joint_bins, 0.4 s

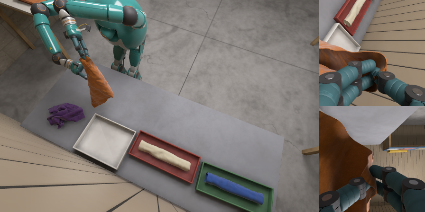R joints 133 38 -119 79 42 41 -27, 546 161 230, -8 96 -28, -100 -9 -2, 0, tips 0 -6 147, 12 4 148, -12 5 147. L joints 153 54 -93 84 -109 113 84, 587 225 479, 55 64 -54, 47 30 83, 0, tips 0 6 146, 12 -3 147, -12 -3 148. Torso joints 408. Base. Camera 940 769 1116, -39 -15 -91, -42 91 2

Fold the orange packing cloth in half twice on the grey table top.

128 128 128 128 128 128 128 0 128 128 128 128 128 128 128 128 128 128 128 128 128 128 128 128 0 128 128 128 128 128 128 128 128 128 128 128 128 128
